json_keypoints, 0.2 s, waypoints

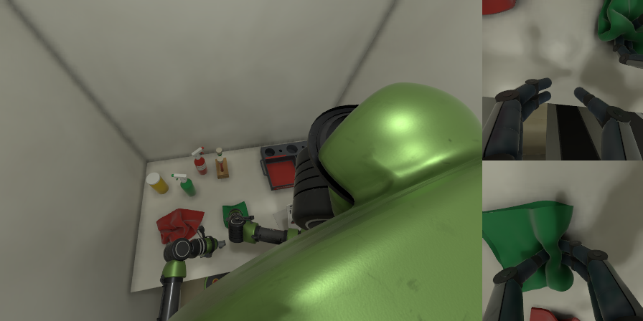R 268 -158 827, 0 -1 -100, -87 50 0, 8, tips 0 -25 144, 12 1 146, -12 1 145. L 232 -6 891, -8 -13 -99, -32 -94 15, 34, tips 0 26 146, 12 -25 147, -12 -25 147. Base. Head -38 57. Camera 86 -44 1781, 42 -33 -84, -62 -78 0
{"right": {"points": [267.8, -157.0, 947.0, 280.2, -164.7, 827.0, 255.5, -150.6, 826.9], "thumb": [0.0, -24.9, 143.9], "index": [11.5, 0.6, 145.6], "middle": [-11.5, 0.7, 144.7]}, "left": {"points": [241.1, 9.3, 1009.8, 223.1, -31.8, 895.2, 240.4, 19.0, 887.2], "thumb": [0.0, 26.4, 145.7], "index": [11.5, -25.0, 146.9], "middle": [-11.5, -25.0, 146.5]}, "base": [0.0, 0.0, 0.000], "head": [-0.669, 1.001]}

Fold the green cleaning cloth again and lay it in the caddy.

{"right": {"points": [274.8, -160.9, 988.4, 283.2, -166.4, 868.4, 265.8, -156.4, 868.4], "thumb": [0.0, 5.5, 130.2], "index": [11.5, -22.9, 131.2], "middle": [-11.5, -20.8, 131.5]}, "left": {"points": [240.9, 9.4, 1009.9, 223.0, -31.6, 895.3, 240.3, 19.0, 887.2], "thumb": [0.0, 26.6, 145.8], "index": [11.5, -25.4, 147.4], "middle": [-11.5, -25.4, 147.0]}}
